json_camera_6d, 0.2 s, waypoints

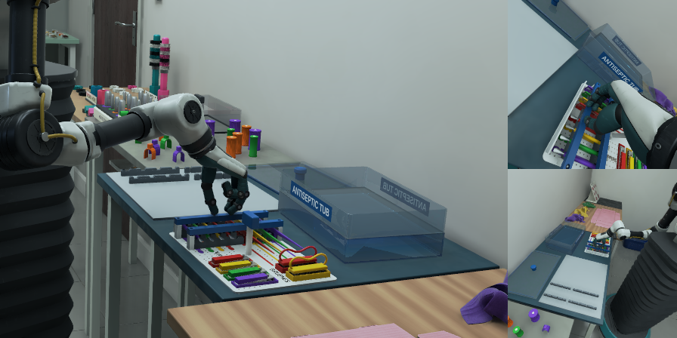R -63 77 1685, -6 97 24, 89 -6 45, 17, tips 14 31 124, 24 64 125, 6 63 125, -10 40 66, -22 39 60. Base. Camera 542, 6 -97 -24
{"arm": {"position": [-0.063, 0.077, 1.685], "rotation": [-0.445, -0.245, 0.862, 0.894, -0.056, 0.445], "gripper": 0.017, "thumb": [0.014, 0.031, 0.124], "index": [0.024, 0.064, 0.125], "middle": [0.006, 0.063, 0.125], "ring": [-0.010, 0.040, 0.066], "little": [-0.022, 0.039, 0.060]}, "base": [0.000, 0.000, 0.000]}

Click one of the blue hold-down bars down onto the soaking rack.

{"arm": {"position": [-0.064, 0.083, 1.686], "rotation": [-0.443, -0.243, 0.863, 0.894, -0.053, 0.444], "gripper": 0.018, "thumb": [0.015, 0.031, 0.124], "index": [0.024, 0.064, 0.126], "middle": [0.006, 0.063, 0.125], "ring": [-0.010, 0.040, 0.066], "little": [-0.021, 0.039, 0.060]}, "base": [0.000, 0.000, 0.000]}
